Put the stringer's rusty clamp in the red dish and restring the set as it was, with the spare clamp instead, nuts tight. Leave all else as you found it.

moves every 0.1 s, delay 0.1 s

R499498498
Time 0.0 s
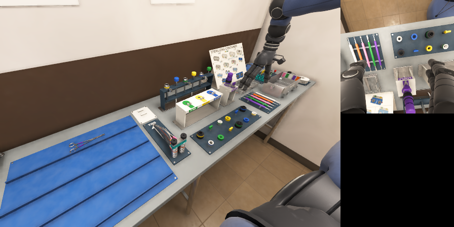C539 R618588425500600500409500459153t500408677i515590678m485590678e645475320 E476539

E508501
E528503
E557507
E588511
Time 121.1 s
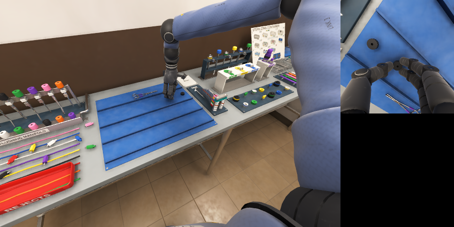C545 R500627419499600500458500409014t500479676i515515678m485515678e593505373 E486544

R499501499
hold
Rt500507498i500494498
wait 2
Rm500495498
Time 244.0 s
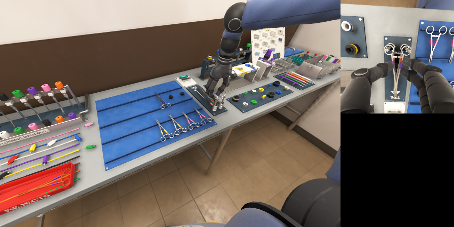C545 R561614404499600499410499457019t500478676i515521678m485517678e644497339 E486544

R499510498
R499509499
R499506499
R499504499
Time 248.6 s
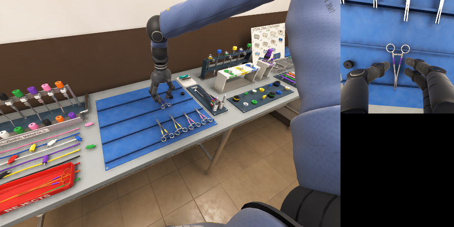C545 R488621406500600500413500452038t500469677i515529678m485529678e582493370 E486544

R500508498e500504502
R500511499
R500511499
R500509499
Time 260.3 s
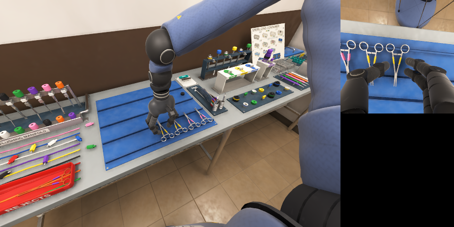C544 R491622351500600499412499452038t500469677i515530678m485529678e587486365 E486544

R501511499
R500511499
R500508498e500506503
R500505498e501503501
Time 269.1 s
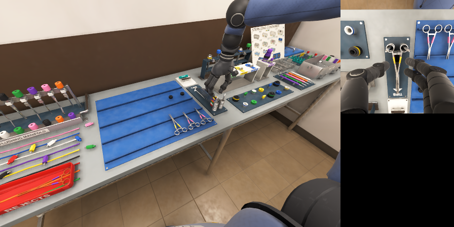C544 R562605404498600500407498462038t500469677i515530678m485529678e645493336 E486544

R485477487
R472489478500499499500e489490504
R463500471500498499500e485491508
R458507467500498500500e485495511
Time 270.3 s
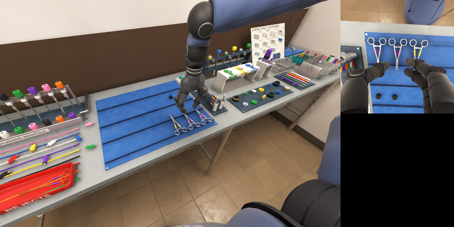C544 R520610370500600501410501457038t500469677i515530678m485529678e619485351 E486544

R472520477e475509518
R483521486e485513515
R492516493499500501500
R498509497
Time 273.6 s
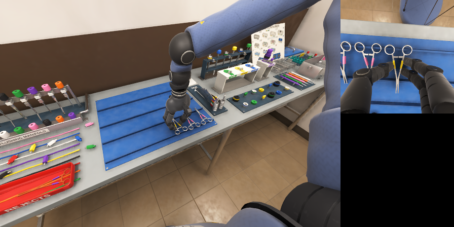C544 R508624360500600500411500455018t500481677i515523678m485519678e605489361 E486544

R500489499t500507497
R499494499
R499497499
Ri500493498m500494498
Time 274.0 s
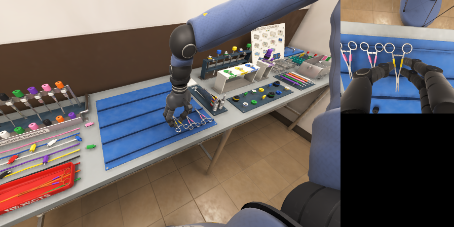C544 R508621360500600500411500455016t500482676i515522678m485518678e606488360 E486544

Rt500507498
hold
R501496499t500508497
R503491501
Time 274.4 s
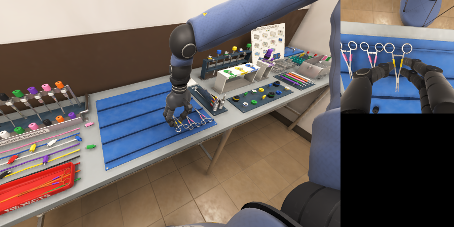C544 R508621360500600500411500455016t500481676i515522678m485518678e606488360 E486544

R510486508500501500500i500493498
R520483517m500494498e528498485
R529481524500501501500e536500480
R534480527e538503479
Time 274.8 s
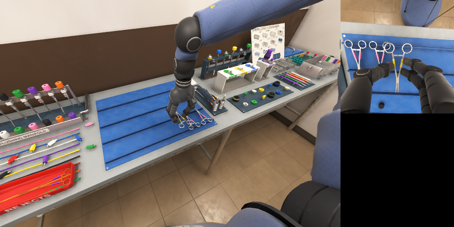C544 R515615366499600500410499456016t500482676i515522678m485518678e618487353 E486544

R537480529499501501500e536506479
R536480530e534505479
R536480529500501500500e529505481
R535479529e525504483
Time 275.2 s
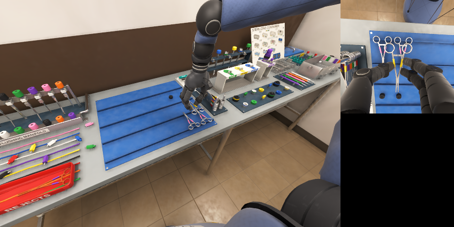C544 R529607378497600498410496457016t500482676i515522678m485518678e630488346 E486544

R537481530500501500500e522504484
R537484531e520505486
R538489530500501500500e517507489
R538495530e515509492
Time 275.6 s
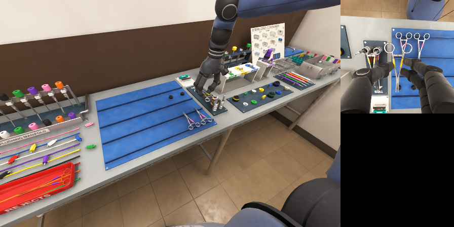C544 R546600392495600497409495458016t500482676i515522678m485518678e640490338 E486544

R532501527501501500500e510510496
R523506520
R514508511i500492497
R505507504500500499500
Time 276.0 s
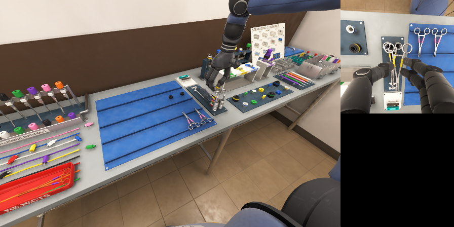C544 R560600404494600497409493459016t500482676i515522678m485518678e645494335 E486544

R500504500
hold
hold
R499498498501500500500
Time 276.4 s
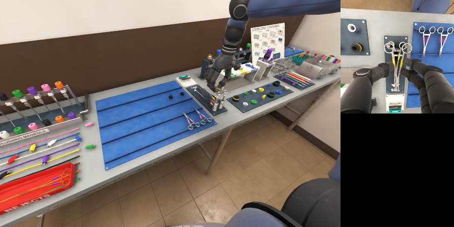C544 R561603405495600497409494459016t500482676i515521677m485518678e646495336 E486544

hold
hold
R499498499
hold
hold
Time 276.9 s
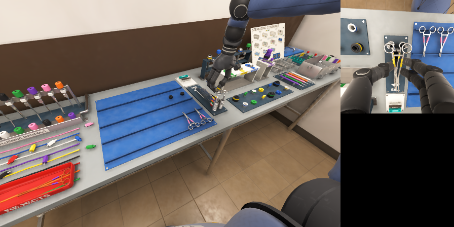C544 R561603405494600498409494459016t500482676i515521677m485518678e646495336 E486544

R500502499500501500500
R500507499500502500500
R500513498
R499516498
R499516499e499506505
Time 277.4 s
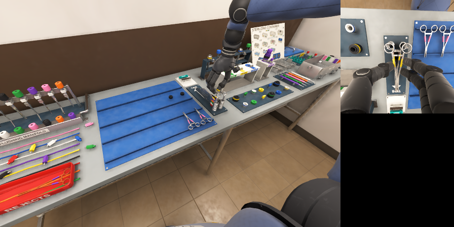C544 R562606405494600497408494461016t500482676i515521677m485518678e646497337 E486544

R499514499
R499511498
R499509498
R500506499
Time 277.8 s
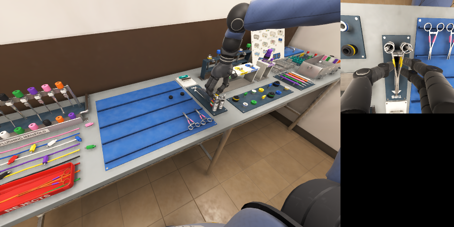C544 R562614405494600497408494461016t500482676i515521677m485518678e646500339 E486544

R500504499
R499501499
hold
hold
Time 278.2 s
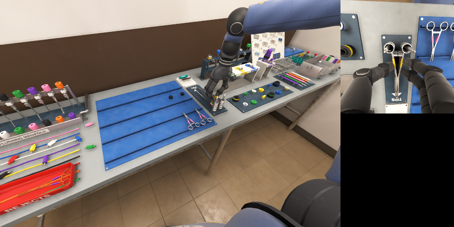C544 R562616405494600497408494461016t500482676i515521677m485518678e646501339 E486544

Rt500506498i500494498m500496499
Rt500502499i500498499m500498499
Rt500499500i500501500m500501500
Rt500498500i500502500m500502500
Rt500497500i500503500m500504500
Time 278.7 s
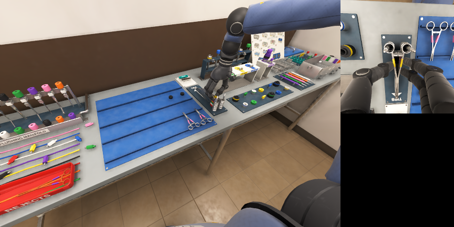C544 R562616405494600498408494461018t500480676i515522677m485518678e646501339 E486544

Rt500496500i500504500m500504500
Rt500490500i500508500m500509500
Ri500505500
Ri500502500
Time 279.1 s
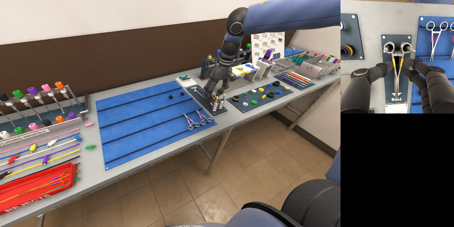C544 R562616405494600498408494461032t500473677i515529677m485525678e646501339 E486544

hold
hold
R499492499
R499485499
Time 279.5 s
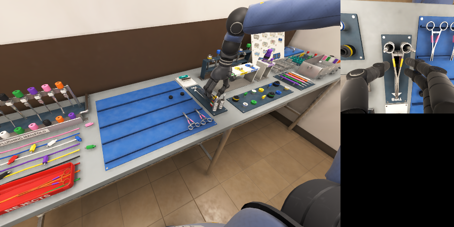C544 R562616405494600497408494461038t500469677i515529677m485529678e646500339 E486544

R499476498
R499469498e498488494
R499465498e496485494
R496466496e496487495
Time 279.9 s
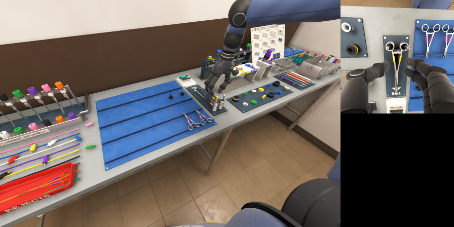C544 R562607405494600498408494461038t500469677i515529677m485529678e646497336 E486544

R486476487500499499500e495490498
R476489477e493492502
R468500470500498498500
R464508466500497498500
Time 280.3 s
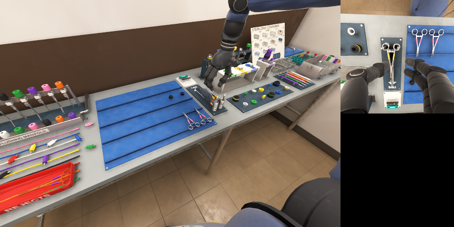C544 R556597400495600498408495460038t500469677i515529677m485529678e644491335 E486544

R464515465500498499500e488500511
R466520466500498499500e487501513
R467522466500498500500e484502515
R467522467501498500500
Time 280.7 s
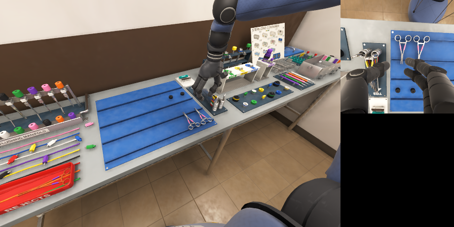C544 R539604383499600499410498456038t500469677i515529677m485529678e635488342 E486544

R468523468501498499500
R470524471500498499500
R479524479e483508517
R488521488e492510511
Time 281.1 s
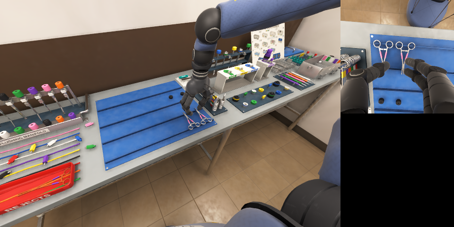C544 R527616370501600500411501454038t500469677i515529677m485529678e624489351 E486544

R495514494e499511507
R499508498e503508503
R500502499
hold
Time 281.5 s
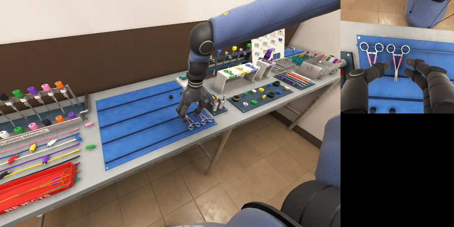C544 R525621368500600500411500454038t500469677i515529677m485529678e622491353 E486544

hold
R499499499
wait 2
R500503499e505510503
R500507499e506518506
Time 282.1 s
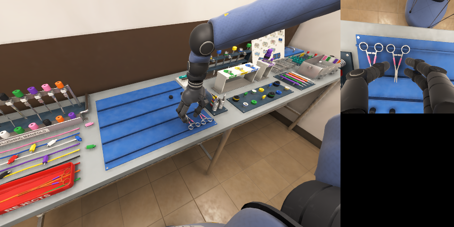C544 R525622368500600500411500454038t500469677i515529677m485529678e622492353 E486544

R499510499e506520507
R499511499501500500500e505518506
R499508499e505512504
R499504498
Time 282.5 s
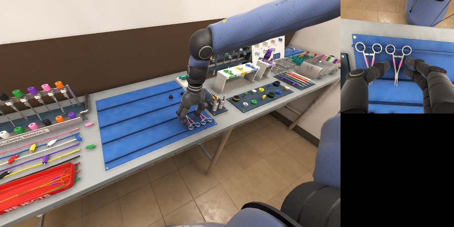C544 R525627369500600500411500454038t500469677i515529677m485529678e624499356 E486544

R499501498
hold
hold
Rt500505500i500496500m500496500
hold
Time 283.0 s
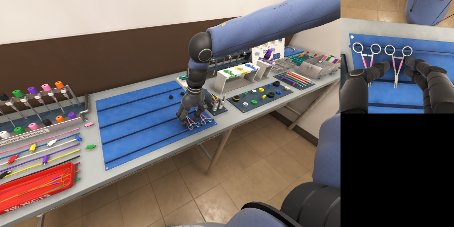C544 R525628368500600500411500454038t500469677i515529677m485529678e623500357 E486544

Rt500505500m500496500
Rt500505500i500496500m500496500
Rt500505500m500496500
Rt500505500i500497500m500496500
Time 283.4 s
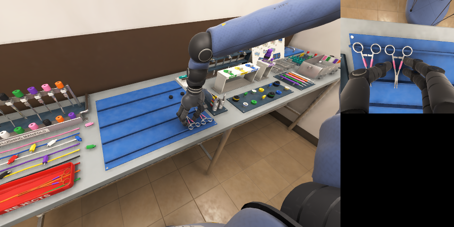C544 R525628368500600500411500454027t500475676i515525677m485525678e623500357 E486544

Rt500505500i500496500m500496500
Rt500505500m500496500
Rt500499500i500501500m500496500
Ri500502500m500496500
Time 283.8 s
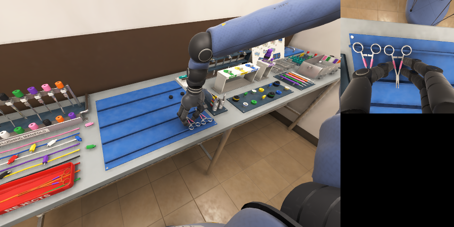C544 R525628368500600500411500454018t500481677i515522678m485519678e623500357 E486544

Rt500501499i500499500m500501500
Rt500506498i500497499m500499499
Rt500507498i500496499m500499499
Rt500505499m500498499
